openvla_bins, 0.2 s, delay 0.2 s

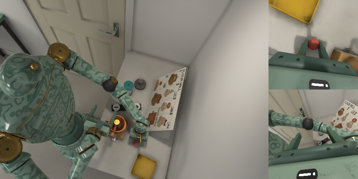R -142 103 902, 25 -67 70, 95 31 -3, 88. L 16 344 1193, -13 71 69, -98 -21 3, 34. Base. Camera 1260, 6 -41 -91

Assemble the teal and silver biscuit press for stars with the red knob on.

128 128 128 128 128 128 204 128 104 97 132 120 108 56 128 128 128
